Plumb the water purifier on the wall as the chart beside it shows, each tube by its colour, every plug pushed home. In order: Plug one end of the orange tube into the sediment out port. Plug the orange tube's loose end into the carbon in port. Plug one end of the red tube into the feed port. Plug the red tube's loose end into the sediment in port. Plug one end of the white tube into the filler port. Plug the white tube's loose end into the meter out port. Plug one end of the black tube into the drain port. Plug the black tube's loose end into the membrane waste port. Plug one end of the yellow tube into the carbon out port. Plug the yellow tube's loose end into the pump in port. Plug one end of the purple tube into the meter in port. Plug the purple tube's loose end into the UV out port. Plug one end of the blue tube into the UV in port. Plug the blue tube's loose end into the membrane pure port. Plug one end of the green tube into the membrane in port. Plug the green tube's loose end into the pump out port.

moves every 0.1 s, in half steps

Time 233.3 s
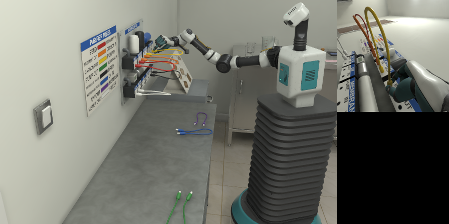C524 R480624757419548466487429431001t520536623i516559624m506545563r490543556l478541551e590648773

R502498499500500500500
R511496497
R514496495
R516494496
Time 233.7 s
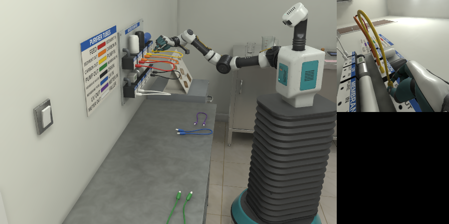C524 R481624757419548466487429431001t514536623i516559624m506545563r490543556l478541551e591649775

hold
hold
hold
hold
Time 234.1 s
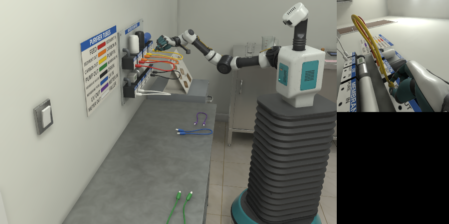C524 R482624757419548466487429431000t509537622i516559624m506545563r490543556l478541551e592650775

Rt510531485
hold
hold
R509496496t512532484
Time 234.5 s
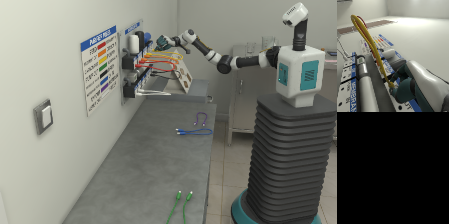C524 R482624757419548466487429431000t508537622i517559624m506545563r490543556l478541551e592650775

R517498496
R519502499
R512510501
R504510501t513532484i506468482
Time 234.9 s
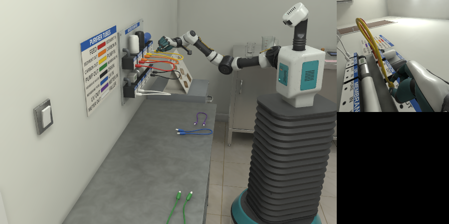C524 R484626758419548466487429430000t509536622i517559624m506545563r490543556l478541551e595652778

hold
hold
R505496497
hold
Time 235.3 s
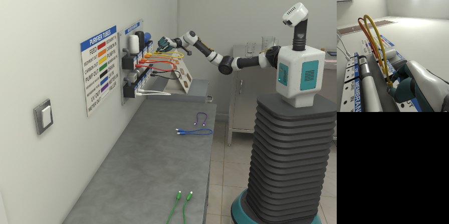C524 R484626757419548466487429431001t517535623i516559624m506545563r490543556l478541551e595652778

R504496499
hold
hold
R502496499
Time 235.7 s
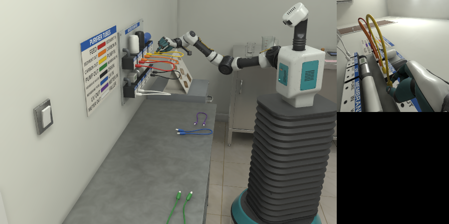C524 R484626758419548466487429431001t518535623i516559624m506545563r490543556l478541551e595652778

hold
hold
R503496497t503534483
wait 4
Rt502533483
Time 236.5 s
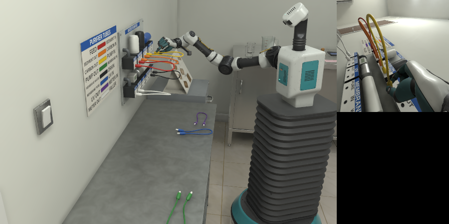C524 R484626758419548466487429431001t518536623i516559624m506545563r490543556l478541551e595652778

R503492497
R499482496
R496474493
R495480495
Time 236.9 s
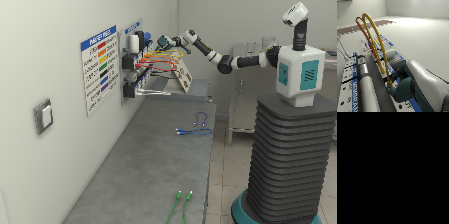C524 R483624757419548466487429431001t518536623i516559624m506545563r490543556l478541551e593651777

R497490497
R494496500
R492496500
R492496500t501533483
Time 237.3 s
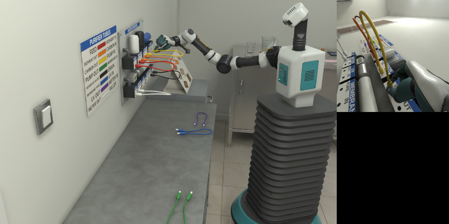C524 R481623757419548466487429431001t518536623i516559624m506545563r490543556l478541551e591649774

R494496499
R498498500500498506500
R498500501501496511500
R497500503501494511500
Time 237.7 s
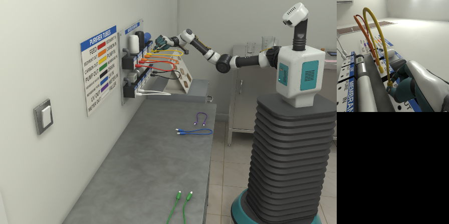C524 R479623758418545465490429430001t517536623i516559624m506545563r490543556l478541551e590648774

R498500501502496509500
hold
R498498500
hold
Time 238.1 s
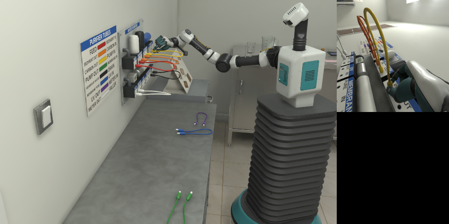C524 R479624758417543464494429430001t517536623i516559624m506545563r490543556l478541551e590647773

hold
hold
hold
R498496500
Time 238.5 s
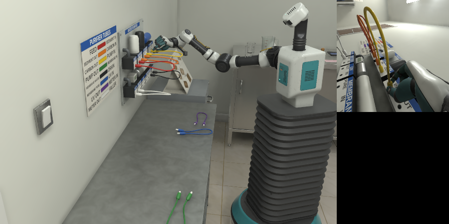C524 R479624758417543464494429430001t517536623i516559624m506545563r490543556l478541551e589647773

R494498500
R492498500
R489498501
R487500501
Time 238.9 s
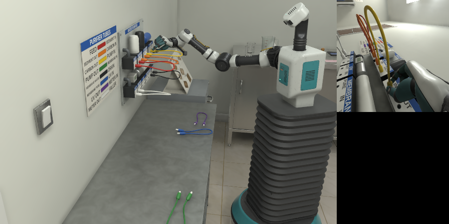C524 R478624758417543463495429430001t518536623i516559624m506545563r490543556l478541551e588645772

R485500500
R483502502t499533483i506467481
R483502502
Rt501534482i506468482
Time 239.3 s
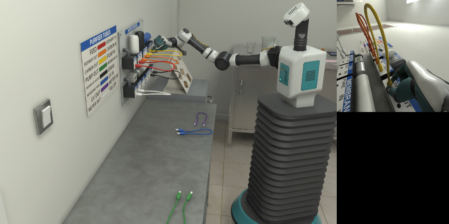C524 R477624758417542463495429430001t518536623i517559624m506545563r490543556l478541551e587643770

hold
R498500501
R502500499
R507498498
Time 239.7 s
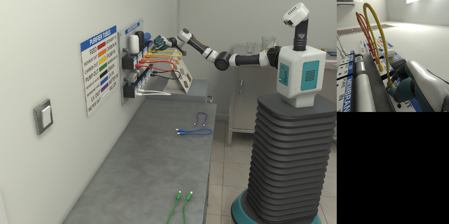C524 R477624758417542463495429430001t518536623i516559624m506545563r490543556l478541551e587644771

R509498498
R509496498
R509496498
hold
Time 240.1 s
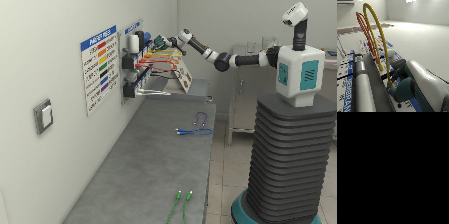C524 R477624758417543464494429430001t517536623i516559624m506545563r490543556l478541551e588646772

hold
R502496499t501518493i503482493
R500496498t501500500i500499500
R500498498t500498500i500502500
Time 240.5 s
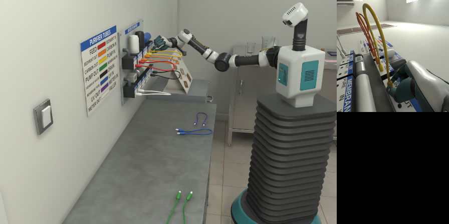C524 R477624758417542464494429430002t518535623i516560624m506545563r490543556l478541551e588645772

R500498498t500496500i500504500
Rt499491500i500507500m500500502r500499502l500499502
R506494501t498491501i500509501m500497504r500500504l500499504
R525482515t498494501i499506501m500498508r500499505l500499503
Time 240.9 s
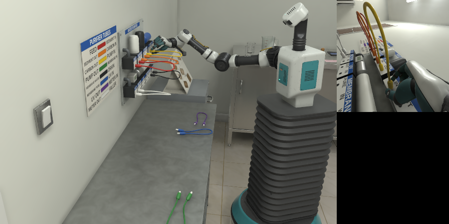C524 R477624759417543464494429430014t517527624i516568625m506544565r490542558l478540553e588645771

R549470527500500502500i499501501m500499507r500499503l501499505
R573458512504498507500m500501506r500497504
R585452480509494513500i500498500m500500502l501499504
R582454428517486521500m500501502r500499503l500500502
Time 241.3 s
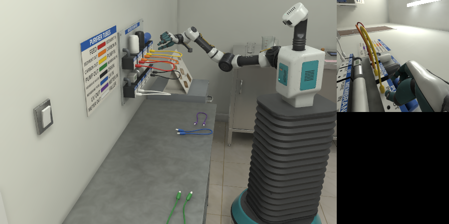C524 R489617761416540464498431427016t516525624i515569626m507543573r490540563l479539558e598648783

R570462388526478529500r500500502
R565470366528474536500
R567474364526474537500r500500501
R574478372524476537500
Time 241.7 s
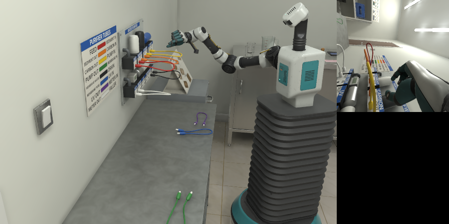C524 R503611736414527457525448418017t516525624i515569626m507543574r490540565l478539559e602653785

R578480378521476538500
R583482385519476538500
R585486392517474537500
R581490407514478533500
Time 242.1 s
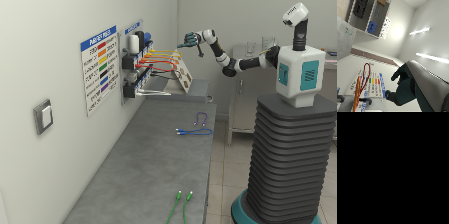C524 R520607712417511445550470419017t516525624i515569626m507543574r490540565l478539559e602658782

R573492426512482528500
R563494440509484523500
R548494456506488518500
R527496476
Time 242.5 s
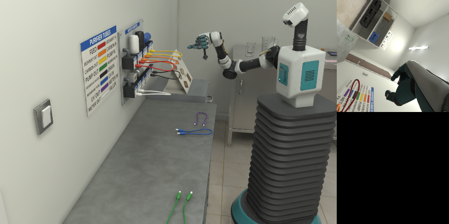C524 R533606700422501437562484423017t516525624i515569626m507543574r490540565l478539559e602661781

R511496488
R503496497500498500500
hold
hold
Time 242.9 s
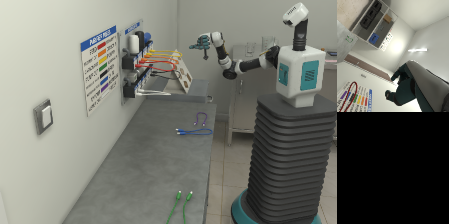C524 R534606699423500436563485424017t516525624i515569626m507543574r490540565l478539559e602661781

R503496497 B500500501
B499499511
B498498528
B496498546
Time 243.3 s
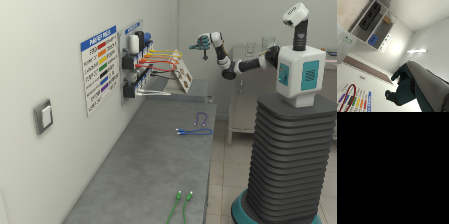C524 R535606694426500433566485426017t516525624i515569626m507543574r490540565l478539559e599661778

B496497556
B496497557
B496497548
B497498531
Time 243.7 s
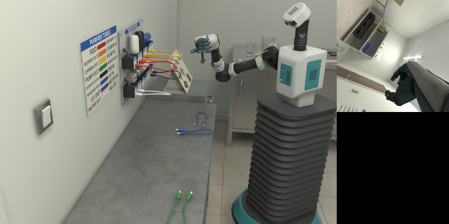C524 R536606674437500422577485438017t516525624i515569626m507543574r490540565l478539559e587661767

B499499514
hold
hold
R499522498506498500500 B500500500
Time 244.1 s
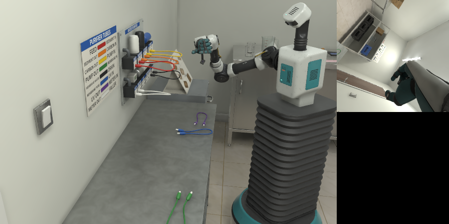C524 R537606671439500421578485439017t516525624i515569626m507543574r490540565l478539559e585661765

R494548499515498498500
R491576502523496498500
R491596504528492497500
R494612509530488495500
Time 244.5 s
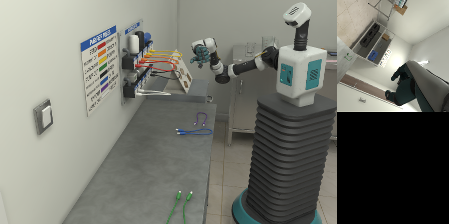C524 R535621671442512420580493441017t516525624i515569626m507543574r490540565l478539559e587664765

R500620515533486494500
R508622518533482494500
R515624522533480492500
R522622526531478491500
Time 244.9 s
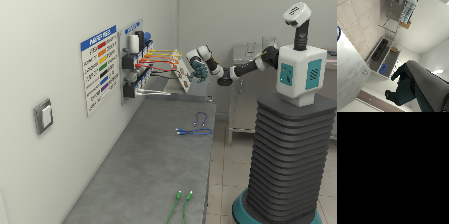C524 R536648675452532418587502450017t516525624i515569626m507543574r490540565l478539559e591669766

R531620533531476491500
R538614538527472490500
R541610541525470490500
R545604542521470489500
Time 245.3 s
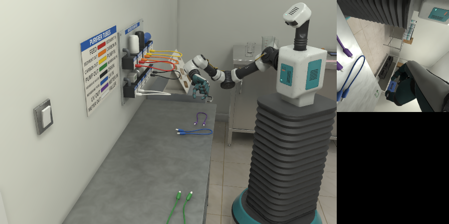C524 R543674683471550419595504468017t515525624i515569626m507543574r490540565l478539559e596674766

R545596542519472490500
R540584537515478491500
R532576529510484492500
R519562515505490495500
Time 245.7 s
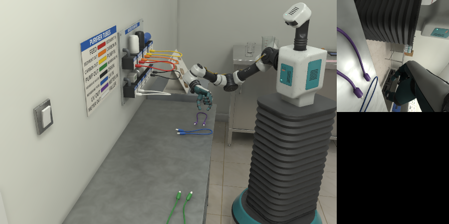C524 R552693691487560421599501485017t515525624i515569626m507543574r490540565l478539559e600678767

R509550504
R502528499
R502508499
hold
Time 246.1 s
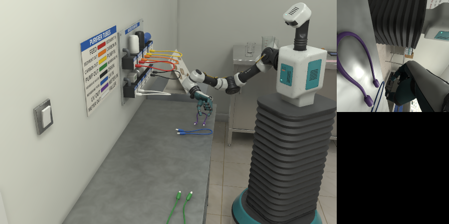C524 R552700692490560421599500487017t515525624i515569626m507543574r490540565l478539559e602681765

hold
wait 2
R500496498
hold
hold
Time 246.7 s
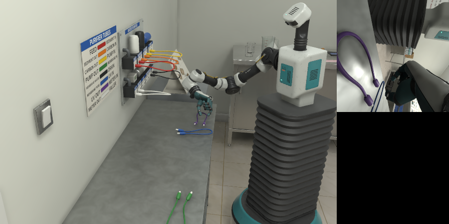C524 R552700692489561421599500486017t515525624i515569626m507543574r490540565l478539559e602681764

hold
R501516494
R501536490498500501500
R501548488
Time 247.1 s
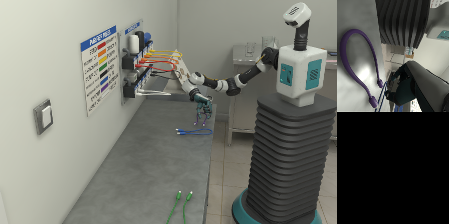C524 R552705691489560420599500487017t515525624i515569626m507543574r490540565l478539559e603684762

R501544490
R502538492
R501526494
R503514497
